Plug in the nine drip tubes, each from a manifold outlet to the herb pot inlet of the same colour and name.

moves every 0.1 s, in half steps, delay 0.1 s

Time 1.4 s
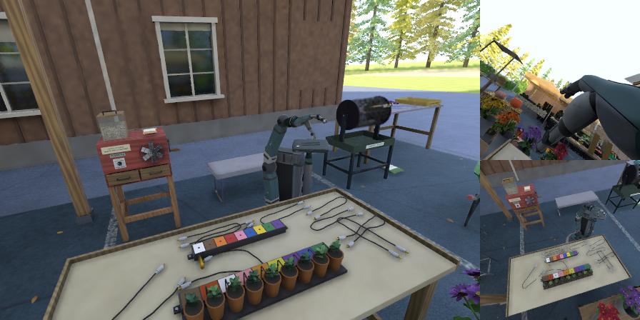C522 R600584553556554437527416452096t515488623i521606624m504606625e542664620

hold
E507510
E525535
E546566
E563590
E566594
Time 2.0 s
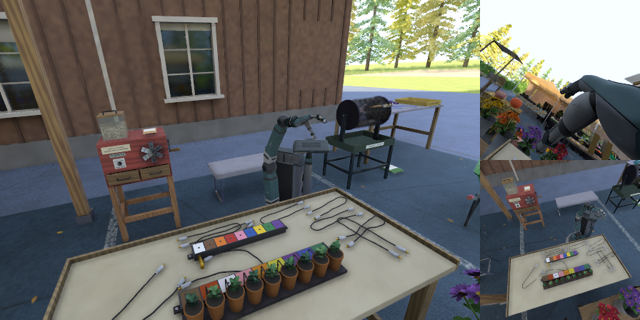C522 R600584553556554437527416453096t515488623i521606624m504606625e542664620

E553576
hold
hold
hold
hold
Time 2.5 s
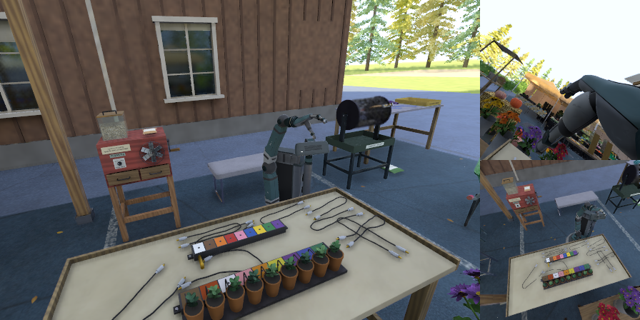C522 R600584553556554437527416453096t515488623i521606624m504606625e542664620

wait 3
Rm500499500
Ri498500500m500488501
Ri496500500m500457488
Ri495500500m501442464
Rm502455454
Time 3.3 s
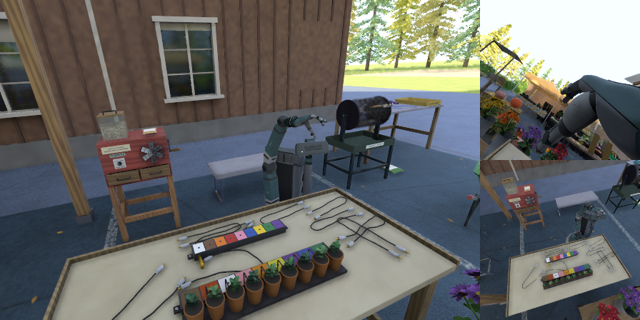C522 R600584553556554437527416453089t515488623i519605624m504578621e542664620

Ri498500500m502478464
Rm501495484
Rm500498493
Rm500500495
R500498500
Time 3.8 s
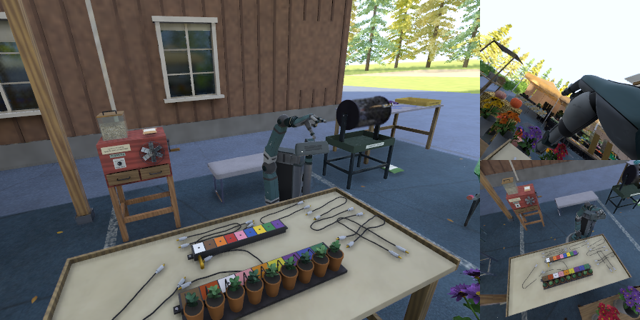C522 R600584553556554437527416453072t515488623i516605624m506544577e542664620

R500494500m500500498e500494500
R500488500e500488502
R500482500e498480502
R500474500e500474502
R500468500e500468502
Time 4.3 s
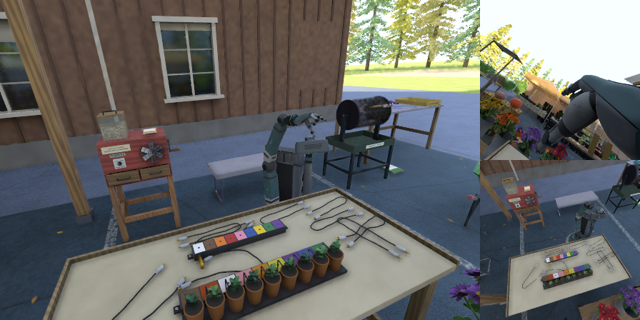C522 R600581553556554437527416453072t515488623i516605624m506544574e542662620

R500462500e500462502
R500456500e502458498
R500450500e507454491
R500448500e512454485
R500450500e510456489
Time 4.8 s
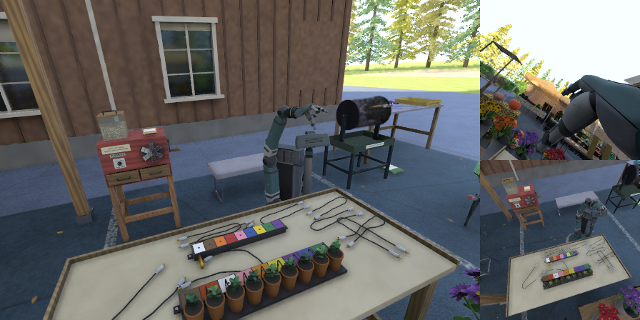C522 R600570553556554437527416452072t515488623i516605624m506544574e543652619

R500456500e500456498
R500456500e500456500
R500456500e500456500
R500456500e500456500
R500460500e497458506
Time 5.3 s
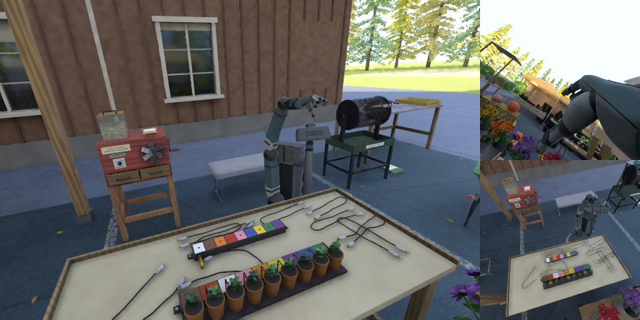C522 R600558553556554437527416452072t515488623i516605624m506544574e544640617

R500458500e498458502
R500458500e498458502
R500456500e502458498
R498456500e500458500
R500458500e497458504
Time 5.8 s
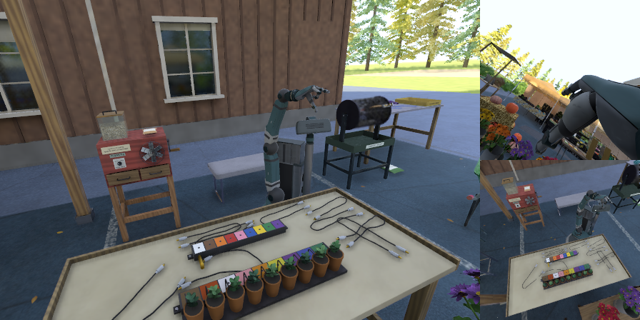C522 R600547553556554437527416453072t515488623i516605624m506544574e544629618

R500456500e500456500
R500456500e500456500
R500458500e498458502
R500456502e502458498
R500456500e503458496
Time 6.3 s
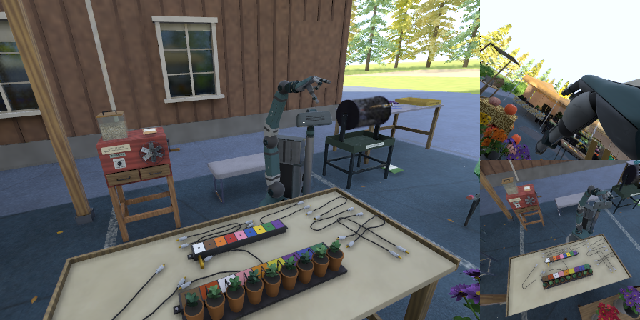C522 R600536553556554437527416453072t515488623i516605624m506544574e544618618

R500458498e500458498
R500458500e498458502
R500458502e497458504
R500460500e495458505
R498456500e500456500
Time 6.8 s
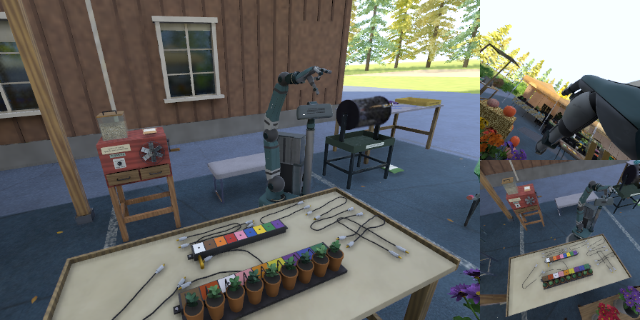C522 R600525553556554437528416452072t515488623i516605624m506544574e544607618

R500456500e500456502
R500456500e500456502
R500456500e500456500
R500456500e502456498
R500456500e502456498
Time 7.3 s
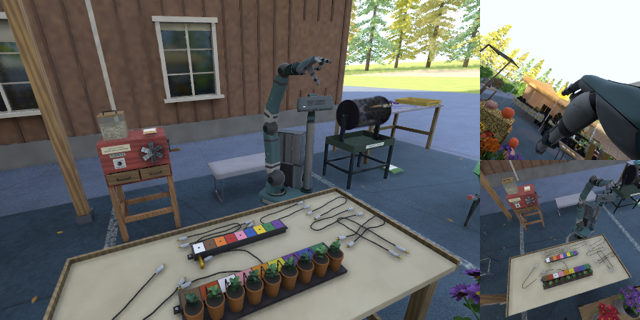C522 R600513553556554437527416452072t515488623i516605624m506544574e544595618

R500456500e500458500
R500458500e497458504
R500458500e498458502
R498456502e500458500
R500458500e500458500
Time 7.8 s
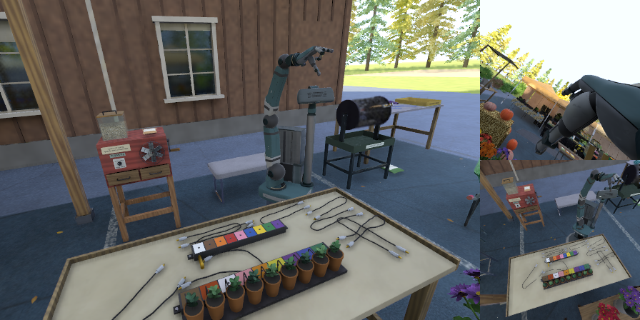C522 R600502553556554437527416453072t515488623i516605624m506544574e544584618

R500458498e500458500
R500458500e498458502
R500458500e498458502
R500460500e497458504
R500464500e492460511
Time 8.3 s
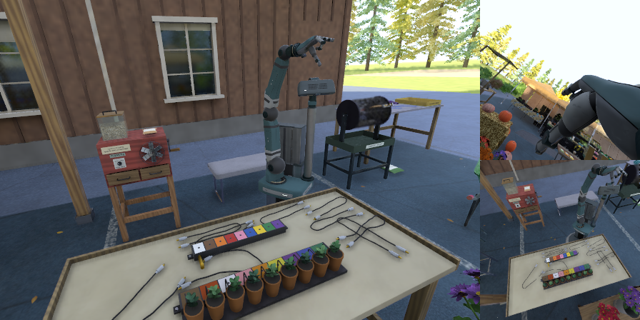C522 R600491553556554437527416452072t515488623i516605624m506544574e544573618

R500470500e485462518
R498476502e490472513
R498484502e497484504
R500492500e502492498
hold
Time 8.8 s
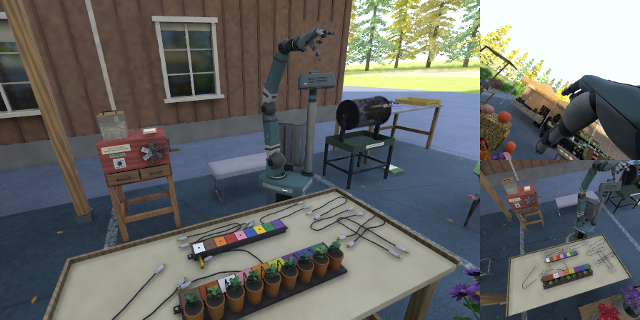C522 R600485553556554437527416452072t515488623i516605624m506544574e542565621

hold
R500498500
hold
hold
R500498500
R500492500e500492500
